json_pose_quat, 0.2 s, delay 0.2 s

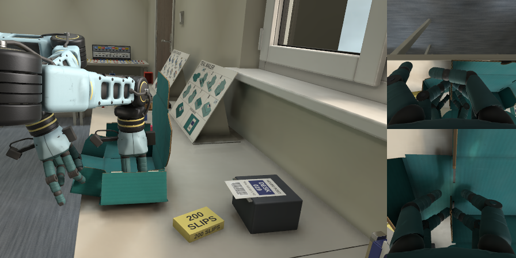R 506 -98 44, 4 0 -100, 0 100 0, 34, tips 19 -25 131, 19 25 131, -19 6 125, -19 -8 126. L 370 -93 53, 36 0 -93, 0 100 0, 35, tips 19 -25 104, 19 -75 124, -19 -7 126, -19 7 126. Base. Camera 455 -757 397, 27 91 -31, 96 -26 6
{"right": {"position": [0.506, -0.098, 0.044], "rotation": [0.021, 0.001, 1.000, 0.000], "gripper": 0.034, "thumb": [0.019, -0.025, 0.131], "index": [0.019, 0.025, 0.131], "middle": [-0.019, 0.006, 0.125], "ring": [-0.019, -0.008, 0.126]}, "left": {"position": [0.370, -0.093, 0.053], "rotation": [0.184, 0.000, 0.983, 0.000], "gripper": 0.035, "thumb": [0.019, -0.025, 0.104], "index": [0.019, -0.075, 0.124], "middle": [-0.019, -0.007, 0.126], "ring": [-0.019, 0.007, 0.126]}, "base": [0.000, 0.000, 0.000]}

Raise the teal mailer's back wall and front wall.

{"right": {"position": [0.504, -0.097, 0.041], "rotation": [0.018, 0.000, 1.000, 0.000], "index": [0.019, 0.025, 0.132], "middle": [-0.019, -0.005, 0.119], "ring": [-0.019, 0.004, 0.120]}, "left": {"position": [0.397, -0.093, 0.060], "rotation": [0.255, -0.003, 0.967, 0.000], "gripper": 0.034, "index": [0.019, -0.076, 0.124], "middle": [-0.019, 0.005, 0.120], "ring": [-0.019, -0.005, 0.120]}}
